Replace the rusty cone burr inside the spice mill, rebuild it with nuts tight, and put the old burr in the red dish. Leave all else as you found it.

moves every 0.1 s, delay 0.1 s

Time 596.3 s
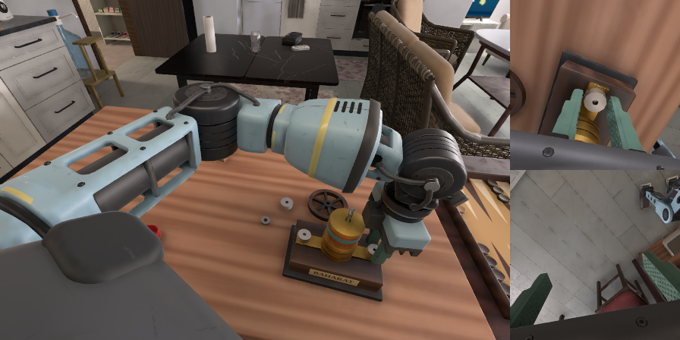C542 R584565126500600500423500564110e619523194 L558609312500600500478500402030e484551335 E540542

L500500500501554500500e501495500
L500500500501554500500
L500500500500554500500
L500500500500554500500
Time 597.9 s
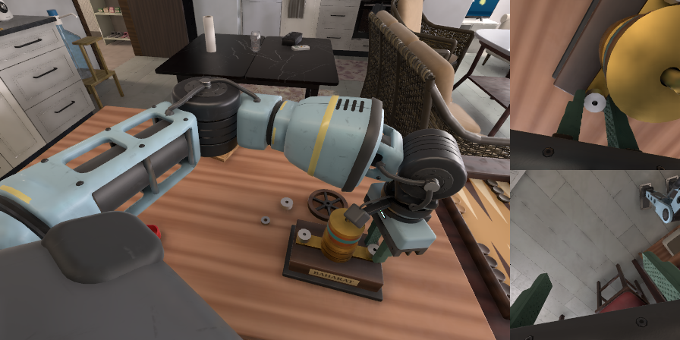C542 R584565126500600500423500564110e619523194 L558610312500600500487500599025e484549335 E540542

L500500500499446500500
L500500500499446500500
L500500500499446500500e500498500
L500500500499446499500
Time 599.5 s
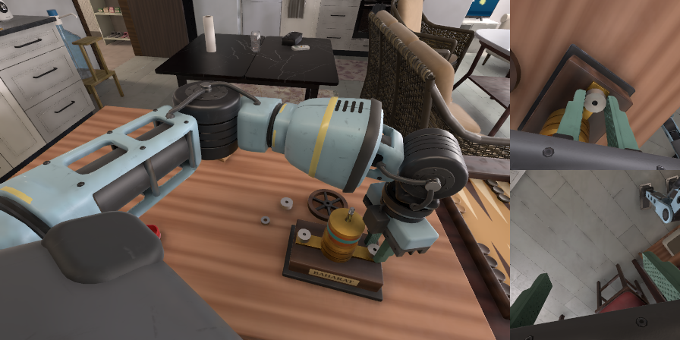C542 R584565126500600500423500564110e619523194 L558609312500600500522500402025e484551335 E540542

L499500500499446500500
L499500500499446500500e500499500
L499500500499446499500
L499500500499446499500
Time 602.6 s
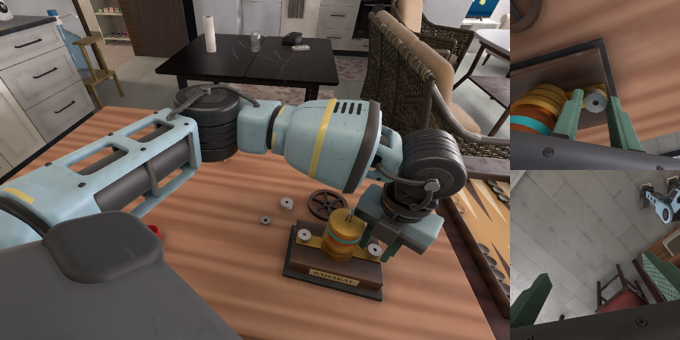C542 R584565126500600500423500564110e619523194 L558610312500600500564500423030e484552335 E540542

L500500500501554500500
L500500500501554500500
L500500500500555500500
L500500500500554500500
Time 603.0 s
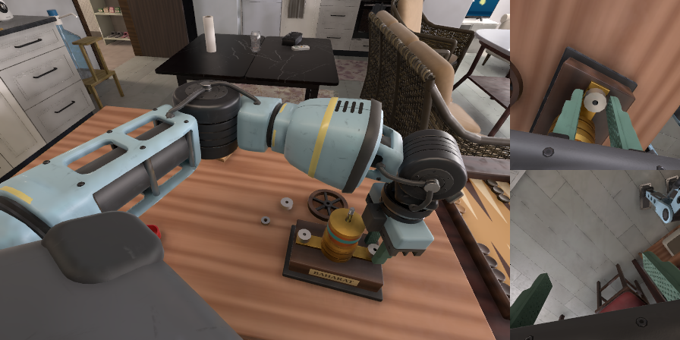C542 R584565126500600500423500564110e619523194 L558610312500600500488500401030e484550335 E540542

L500500500500554500500
L500500500500554500500
L500500500500554500500
L500500500501554500500
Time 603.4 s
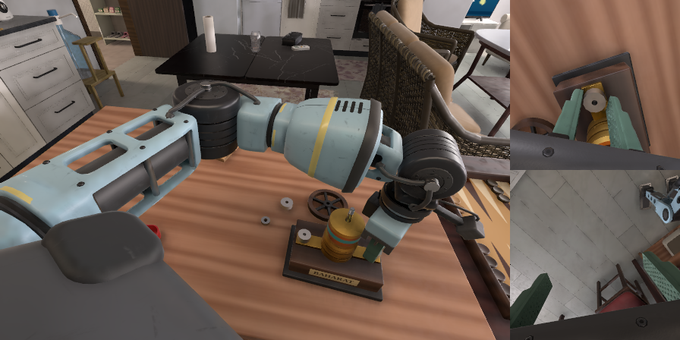C542 R584565126500600500423500564110e619523194 L558610312500600500420500440030e484550335 E540542

L500500500501554500500
L500500500500554500500
L500501501500554500500
L500501500500554500500e501496500
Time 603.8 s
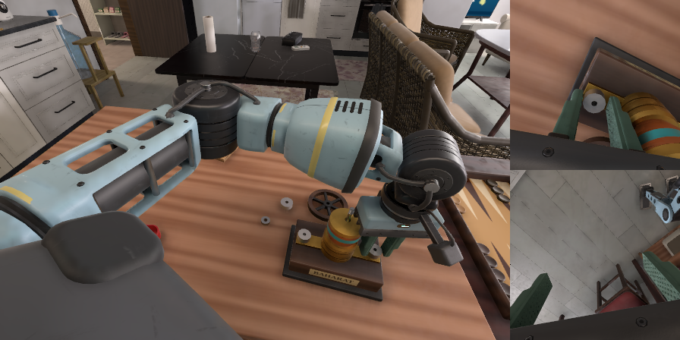C542 R584565126500600500423500564110e619523194 L558610312500600500401500517030e484550335 E540542

L500500500501554500500
L500499500501554500500
L500500501500554501500
L500501500500554501500
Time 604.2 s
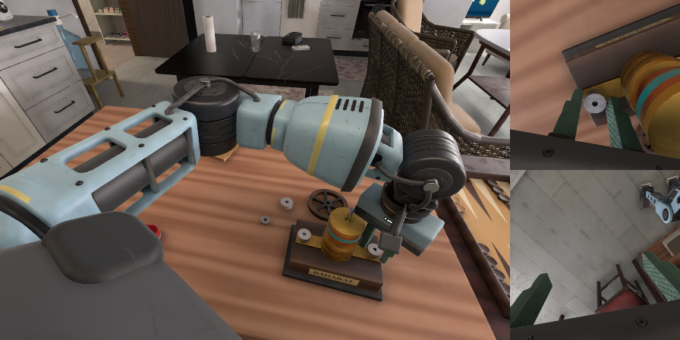C542 R584565126500600500423500564110e619523194 L558609312500600500444500583030e484549335 E540542

L500500499500547500470
L500500499500509500500
L500500500500469500500
L500500500500450500500
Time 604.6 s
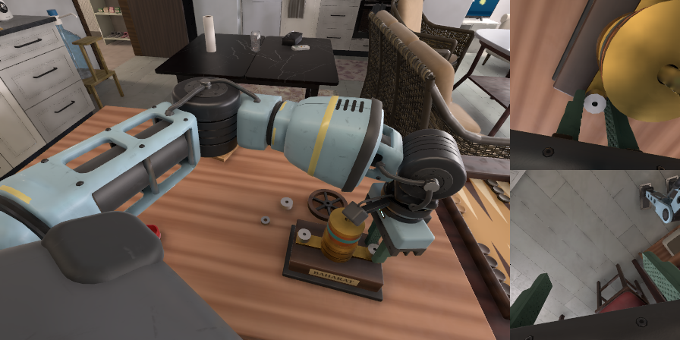C542 R584565126500600500423500564110e619523194 L558610312500600500494500600025e484549335 E540542

L500500500500446500500e499498500
L500500500500446500500
L500500500499446500500
L500500500499446499500
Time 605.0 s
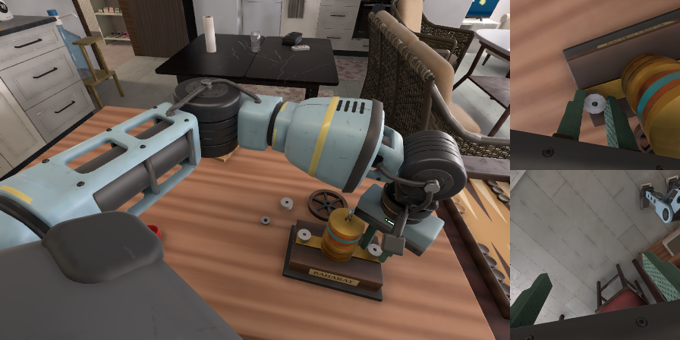C542 R584565126500600500423501564110e619523194 L558610312500600500426500567025e484549335 E540542

L500500500500446499500
L500500500500446499500
L500500500500445499500e498499501
L500500500500445499500
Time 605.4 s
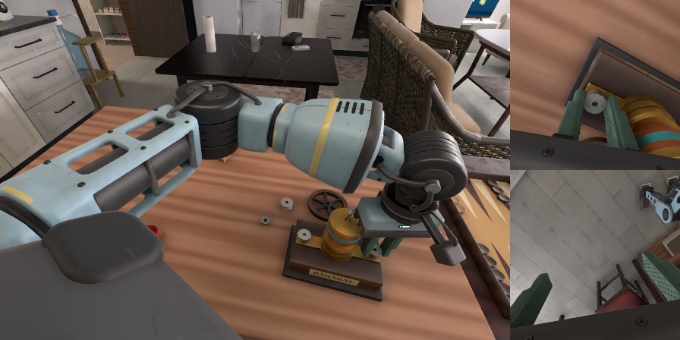C542 R584565126500600500423500564110e619523194 L558610312499600500400499493025e484550335 E540542

L500500500500446499500
L499499500500446499500
L499499500500446499500
L499499500500446499500
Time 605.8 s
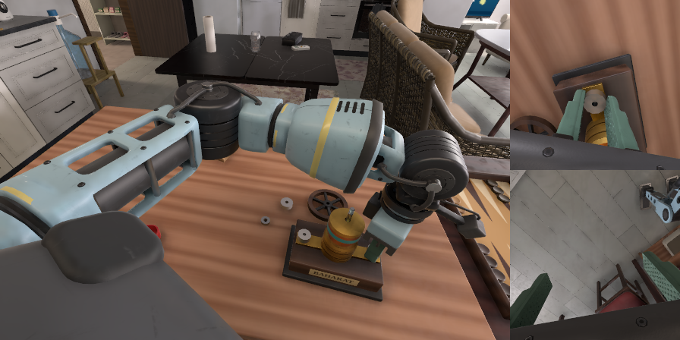C542 R584565126500600500423500564110e619523194 L558610312499600500437500423025e484550335 E540542

L499499500500446499500e498499501
L499499500500446500500
L499499500499446500500
L499499500499446500500
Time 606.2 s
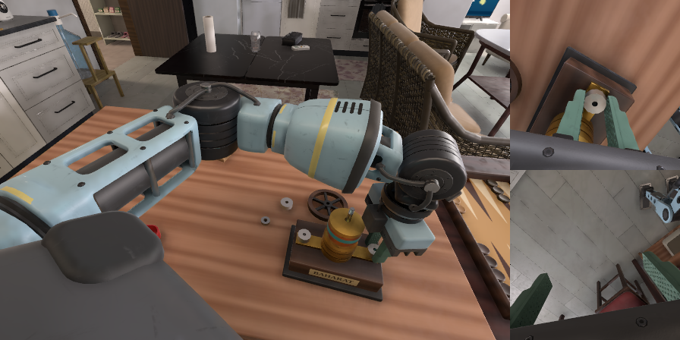C542 R584565126500600500423500564110e619523194 L558610312500600500512500401025e484551335 E540542

L499499500499446500500
L499499500499446500500
L499499500499446500500e498499501
L499499500499446499500
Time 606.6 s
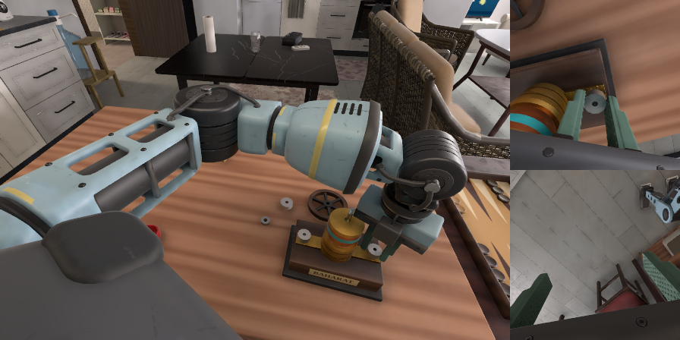C542 R584565126500600500423500564110e619523194 L558610312500600500580500440025e484552335 E540542

L499499500499446499500
L499499500499445499500
L500499500499445500500
L500499500500446500500
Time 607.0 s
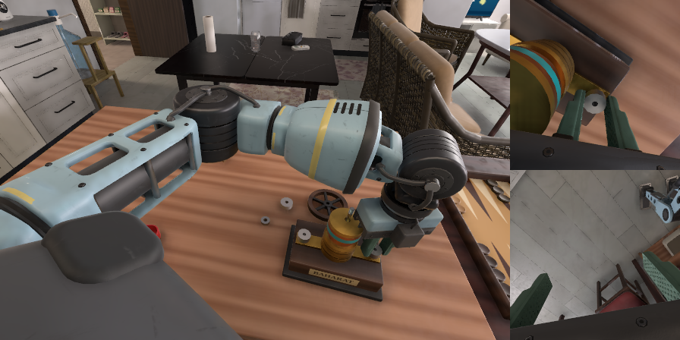C542 R584565126500600500423500564110e619523194 L558610312500600500599500517025e484552335 E540542

L500499500500450499500e498499501
L500499500500468500500
L500499500500488500500
hold
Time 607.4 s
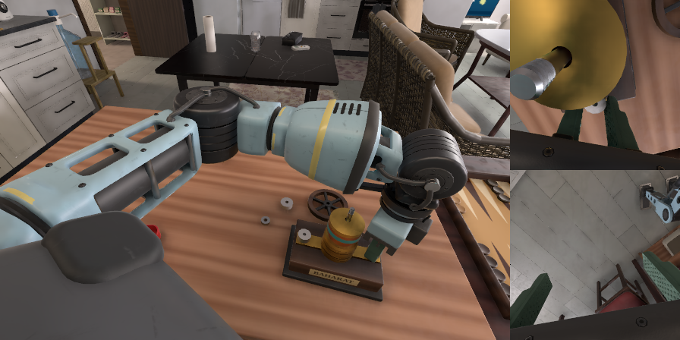C542 R584565126500600500423500564110e619523194 L558610312500600500567500574025e484552335 E540542

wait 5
L500498500
hold
hold
L500498500500523500510
L500498500500545500505
L500499500500553500500
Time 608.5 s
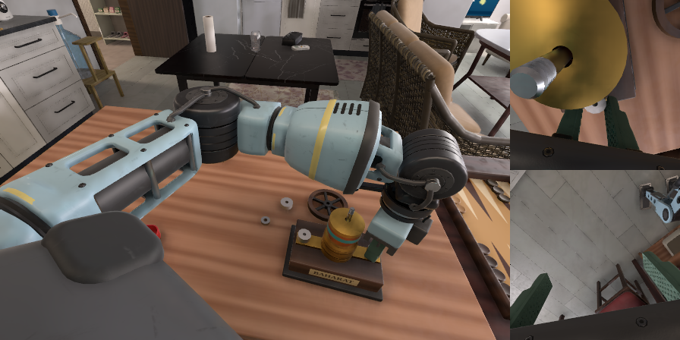C542 R584565126500600500423500564110e619523194 L558609312500600500575500566032e484552335 E540542

L500501500500554500500
L500501500501554500500
L500501500501554500500
L500500499500554500500
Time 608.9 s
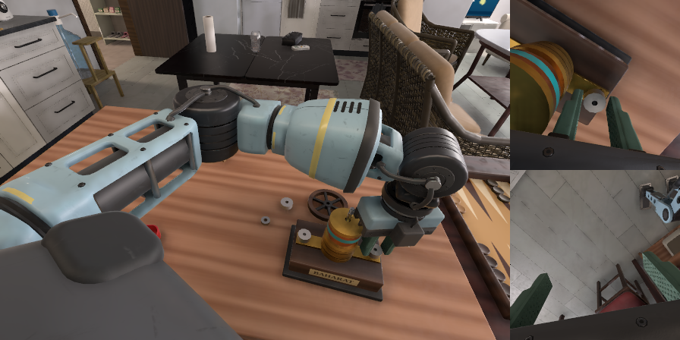C542 R584565126500600500423500564110e619523194 L558609312500600500600500493030e484552335 E540542

L500500499500554500500
L500500500500554500500e500495500
L499500500501554500500
L500500500501554500500
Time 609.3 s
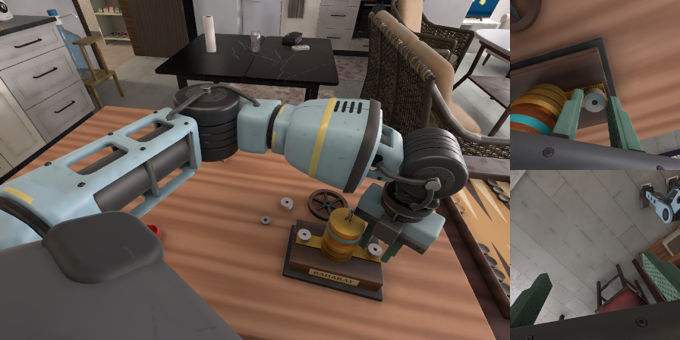C542 R584565126500600500423500564110e619523194 L558609312500600500564500423030e484551335 E540542

L500501500500554500500
L500500500500554500500
L500500500501554500500
L500500500501554500500
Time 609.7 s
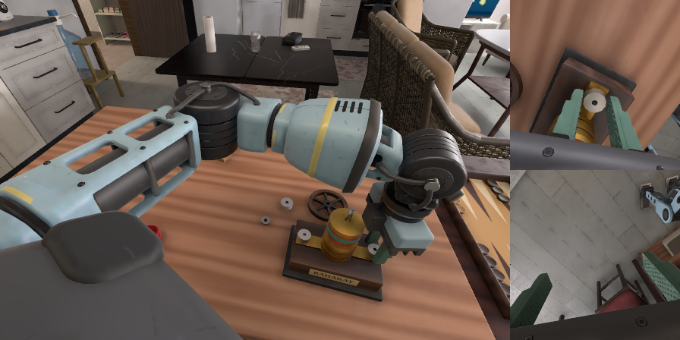C542 R584565126500600500423500564110e619523194 L558610312500600500488500401030e484551335 E540542

L500500500500554500500
L500500501500554500500
L500500501500554500500
L500500500501554500500
